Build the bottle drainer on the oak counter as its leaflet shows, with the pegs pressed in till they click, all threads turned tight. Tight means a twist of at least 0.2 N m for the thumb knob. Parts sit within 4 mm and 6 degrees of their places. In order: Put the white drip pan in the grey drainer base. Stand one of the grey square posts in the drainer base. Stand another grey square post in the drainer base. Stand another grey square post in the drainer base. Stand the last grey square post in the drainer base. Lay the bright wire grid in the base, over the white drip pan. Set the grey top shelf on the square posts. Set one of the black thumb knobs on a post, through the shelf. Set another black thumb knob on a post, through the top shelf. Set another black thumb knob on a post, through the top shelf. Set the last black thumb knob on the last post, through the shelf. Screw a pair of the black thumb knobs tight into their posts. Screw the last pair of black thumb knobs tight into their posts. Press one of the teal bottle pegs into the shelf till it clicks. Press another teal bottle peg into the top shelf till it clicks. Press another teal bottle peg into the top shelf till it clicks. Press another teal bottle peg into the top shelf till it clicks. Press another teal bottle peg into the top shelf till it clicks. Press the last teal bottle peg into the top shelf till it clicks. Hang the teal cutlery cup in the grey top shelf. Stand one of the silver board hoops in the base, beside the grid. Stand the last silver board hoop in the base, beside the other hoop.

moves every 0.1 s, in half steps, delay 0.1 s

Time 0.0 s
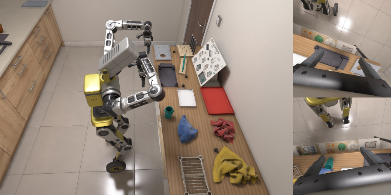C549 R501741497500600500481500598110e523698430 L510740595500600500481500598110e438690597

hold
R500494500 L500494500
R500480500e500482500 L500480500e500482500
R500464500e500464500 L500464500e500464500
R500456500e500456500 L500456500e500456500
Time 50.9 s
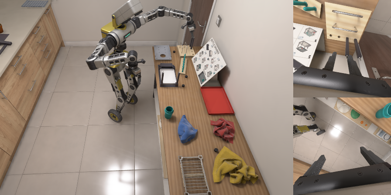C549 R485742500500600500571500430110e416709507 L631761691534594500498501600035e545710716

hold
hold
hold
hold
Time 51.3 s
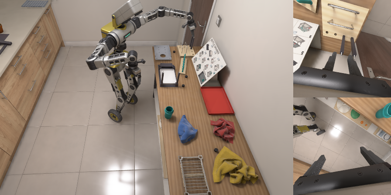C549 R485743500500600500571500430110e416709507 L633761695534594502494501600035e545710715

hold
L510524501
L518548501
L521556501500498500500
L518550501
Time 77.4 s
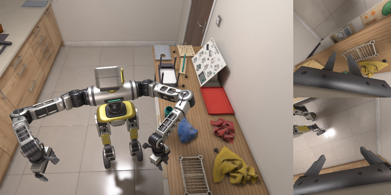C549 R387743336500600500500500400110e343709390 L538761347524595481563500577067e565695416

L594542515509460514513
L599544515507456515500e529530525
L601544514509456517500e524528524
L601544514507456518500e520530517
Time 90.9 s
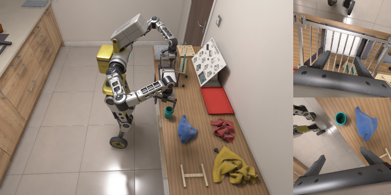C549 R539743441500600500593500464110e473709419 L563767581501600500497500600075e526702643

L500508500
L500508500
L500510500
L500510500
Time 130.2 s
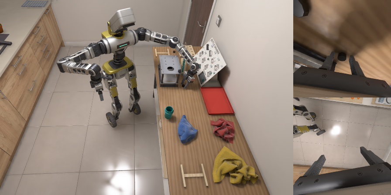C549 R429743464500600500537500407110e369709498 L597808553469594485543500410046e571731613

L500500500500500500460
L500500500500500500460
L500500500500500500460
L500500500500500500490
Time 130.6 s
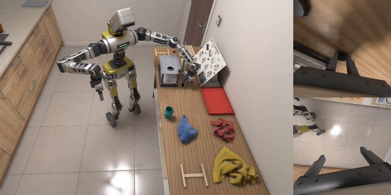C549 R429743464500600500537500407110e369709498 L597808553469594485544500410026e571731613

L500500500500500500490
L500500500500500500490
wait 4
L500474500
L500444500e507466513
L500418500
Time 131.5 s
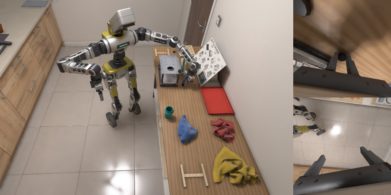C549 R429743464500600500537500407110e369709498 L597803553469594485543500410026e571728615

L500404500
L500396500
L499394499
L494394500e500456511
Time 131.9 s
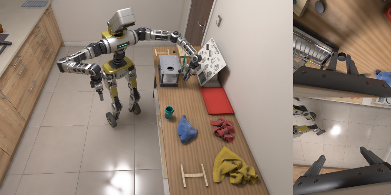C549 R429743464500600500537500407110e369709498 L597781553470594485544500410026e572719619

L489396500e499454510
L477400500500502500500e497458514
L462408499500504500500
L439426500501506501500
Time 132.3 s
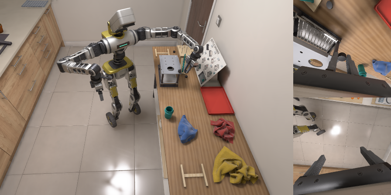C549 R429743464500600500537500407110e369709498 L593762553470594485543500410026e572712622

L418444499501508501500
L407474499500510503500
L400498498499510501500
L397516498499510501500e499500521
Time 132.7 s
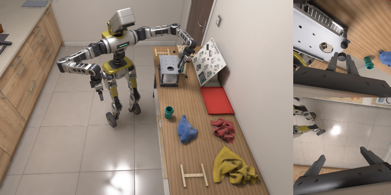C549 R429742464500600500537500407110e369709498 L573753553469594488536500407026e571708629

L397522498500510500500e499498513
L404522499501510501500e500500503
L412522499500508503500e500500497
L432518498500506503500e501504496
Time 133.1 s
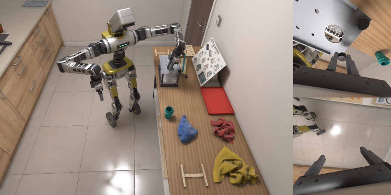C549 R429743464500600500537500407110e369709498 L552757552468594490530500405026e571708630

L453512499e501504496
L477506500500502500500e500500497
hold
hold
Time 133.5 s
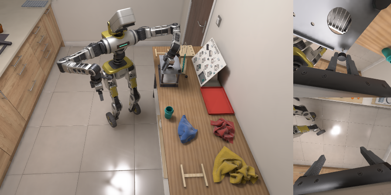C549 R429743464500600500537500407110e369709498 L546759552467594490528500404026e571708629

hold
L500502500
L499506499
L499510499
L500510500
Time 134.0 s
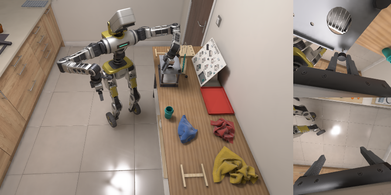C549 R429742464500600500537500407110e369709498 L546760552467594490528500404026e571708629

L500510500
L500512500
L500512500
L500510500
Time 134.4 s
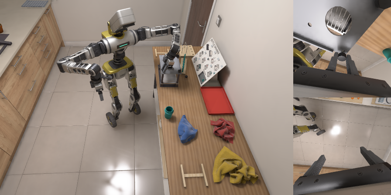C549 R429743464500600500537500407110e369709498 L546762552467594491528500404026e572709629

L501510501
L500500500
hold
hold
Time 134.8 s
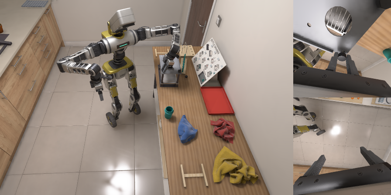C549 R429743464500600500537500407110e369709498 L546762552467594490528500404026e572710629

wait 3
L503498500
L503486500
L500476500
L500482500
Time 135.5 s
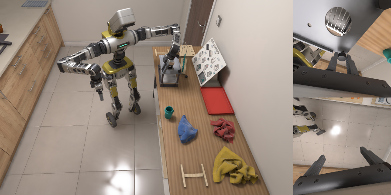C549 R429743464500600500537500407110e369709498 L546760552467594490528500404026e571709629

L499492499
hold
L500500500
hold
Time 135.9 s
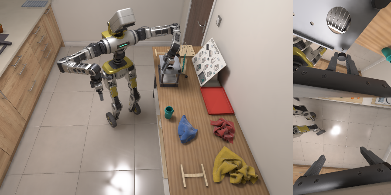C549 R429743464500600500537500407110e369709498 L546759552467594490528500404026e571709629

L501506501
L500510500
L500510500
L500510500
L500510500
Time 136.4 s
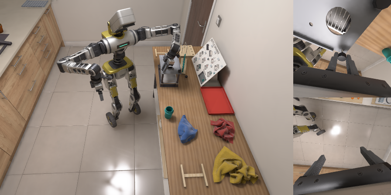C549 R429743464500600500537500407110e369709498 L546760552467594491528500404026e572709629

L500510500
L501510501
L501510501
L500510500
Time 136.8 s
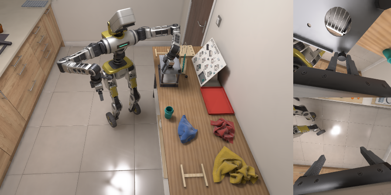C549 R429743464500600500537500407110e369709498 L546763552467594490528500404026e572710629

L499510499
hold
L500500500
hold
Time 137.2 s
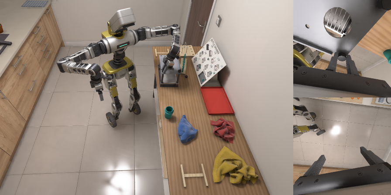C549 R429743464500600500537500407110e369709498 L546764552467594491528500404026e572711629

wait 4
L500500500500500500510
L500500500499500501508
hold
hold
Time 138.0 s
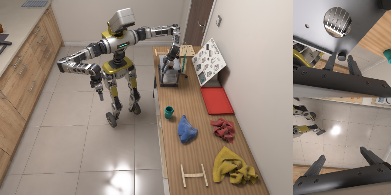C549 R429743464500600500537500407110e369709498 L546764552467594490528500404034e572711630

hold
hold
L509482503
L521466507501496499500
L544470520503484494500
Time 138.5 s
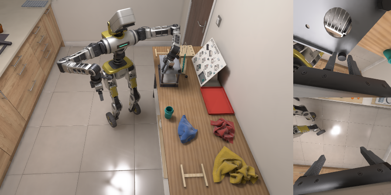C549 R429743464500600500537500407110e369709498 L547763552467594490528500404034e572711630

L566484533504472490500
L584488542507464487500
L594488546508460486512
L597488549508458486500
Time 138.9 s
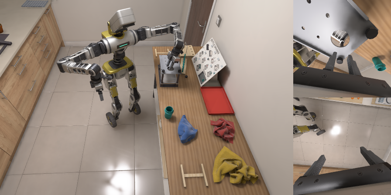C549 R429742465500600500537500407110e369709498 L560758559475596488545500411034e571711637

L597490549510456487500e492500534
L596494551511456488500e492496528
L596500551511458488500
L594516552513458490500
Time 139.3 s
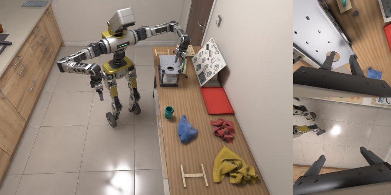C549 R429743464500600500537500407110e369709498 L583756571489599489574500433046e569711646

L589532549514460491500
L579554542513464493500
L566574536511470494500
L549588527508478494500
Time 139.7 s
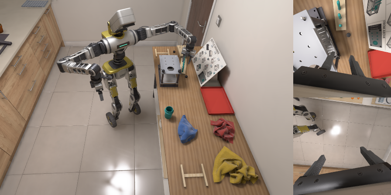C549 R429743464500600500537500407110e369709498 L599762580496600495589501454046e569713647

L534596519507484496500
L521598512503490497500e505514486
L513594507501494499500
L506574503
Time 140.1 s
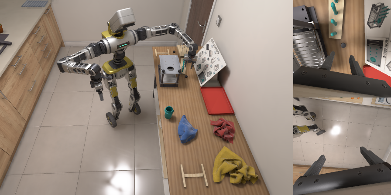C549 R429743464500600500537500407110e369709498 L608782584499600500594501466046e570717645

L503552503
L500526500
hold
hold
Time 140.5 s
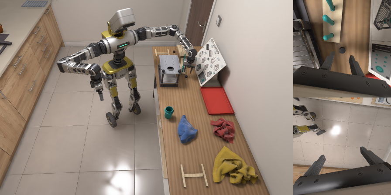C549 R429742464500600500537500407110e369709498 L609794585500600500594500467046e570719643

hold
L501524499
L500548497
L500554497
